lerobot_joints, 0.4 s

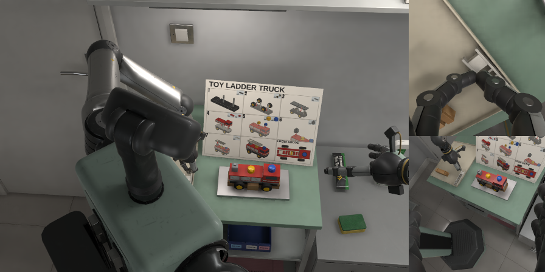R joints 89 49 -68 93 -74 40 159, 549 -107 511, -9 78 -61, 97 -8 -24, 126, tips 0 -75 145, 23 74 147, 0 74 147, -23 74 147. L joints 77 71 -121 111 -50 -18 -137, 356 395 69, 0 0 -100, 15 -99 0, 0, tips 0 7 145, 23 -91 138, 0 -7 147, -23 -92 137. Torso joints 908. Base. Camera -109 -486 1443, 34 54 -77, 83 -56 -3
{"right_j1.pos": 89.5, "right_j2.pos": 49.3, "right_j3.pos": -67.8, "right_j4.pos": 92.7, "right_j5.pos": -73.7, "right_j6.pos": 39.6, "right_j7.pos": 158.8, "right_grip.pos": 100, "right_thumb_x.pos": 0.0, "right_thumb_y.pos": -75.3, "right_thumb_z.pos": 145.1, "right_index_x.pos": 23.0, "right_index_y.pos": 73.6, "right_index_z.pos": 146.7, "right_middle_x.pos": 0.0, "right_middle_y.pos": 73.6, "right_middle_z.pos": 146.7, "right_ring_x.pos": -23.0, "right_ring_y.pos": 73.6, "right_ring_z.pos": 146.7, "left_j1.pos": 77.2, "left_j2.pos": 71.0, "left_j3.pos": -120.6, "left_j4.pos": 110.6, "left_j5.pos": -50.3, "left_j6.pos": -18.0, "left_j7.pos": -137.2, "left_grip.pos": 0, "left_thumb_x.pos": 0.0, "left_thumb_y.pos": 7.1, "left_thumb_z.pos": 145.0, "left_index_x.pos": 23.0, "left_index_y.pos": -91.1, "left_index_z.pos": 138.2, "left_middle_x.pos": 0.0, "left_middle_y.pos": -6.8, "left_middle_z.pos": 146.7, "left_ring_x.pos": -23.0, "left_ring_y.pos": -92.0, "left_ring_z.pos": 137.2, "t1.pos": 908.5, "forward.pos": 0.0, "left.pos": 0.0, "turn_left.pos": 0.0}

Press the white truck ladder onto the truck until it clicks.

{"right_j1.pos": 89.5, "right_j2.pos": 49.3, "right_j3.pos": -67.8, "right_j4.pos": 92.7, "right_j5.pos": -73.7, "right_j6.pos": 39.6, "right_j7.pos": 158.8, "right_grip.pos": 100, "right_thumb_x.pos": 0.0, "right_thumb_y.pos": -75.3, "right_thumb_z.pos": 145.1, "right_index_x.pos": 23.0, "right_index_y.pos": 73.6, "right_index_z.pos": 146.8, "right_middle_x.pos": 0.0, "right_middle_y.pos": 73.6, "right_middle_z.pos": 146.8, "right_ring_x.pos": -23.0, "right_ring_y.pos": 73.6, "right_ring_z.pos": 146.8, "left_j1.pos": 76.9, "left_j2.pos": 70.7, "left_j3.pos": -120.6, "left_j4.pos": 110.5, "left_j5.pos": -50.0, "left_j6.pos": -18.2, "left_j7.pos": -137.1, "left_grip.pos": 0, "left_thumb_x.pos": 0.0, "left_thumb_y.pos": 5.2, "left_thumb_z.pos": 143.7, "left_index_x.pos": 23.0, "left_index_y.pos": -90.6, "left_index_z.pos": 138.6, "left_middle_x.pos": 0.0, "left_middle_y.pos": -2.8, "left_middle_z.pos": 144.7, "left_ring_x.pos": -23.0, "left_ring_y.pos": -91.0, "left_ring_z.pos": 138.2, "t1.pos": 908.4, "forward.pos": 0.0, "left.pos": 0.1, "turn_left.pos": 0.0}
